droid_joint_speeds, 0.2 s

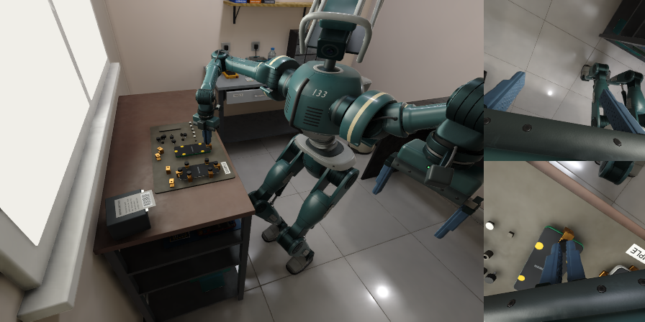R joints 98 70 -110 122 -94 78 -158, 369 -293 57, 1 -1 -100, -50 86 -1, 8. L joints 21 123 -7 104 124 -97 8, 304 465 319, 0 0 -100, 0 -100 0, 110. Torso joints 320. Base. Camera 736 529 649, -44 -64 -62, -84 54 4

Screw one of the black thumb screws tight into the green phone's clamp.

[-0.10, 0.01, -0.04, -0.03, -0.08, -0.09, 0.08, 0.92, -0.05, 0.01, 0.04, -0.01, 0.01, 0.00, 0.01, 0.00, -0.002, 0.000, 0.000, 0.00]
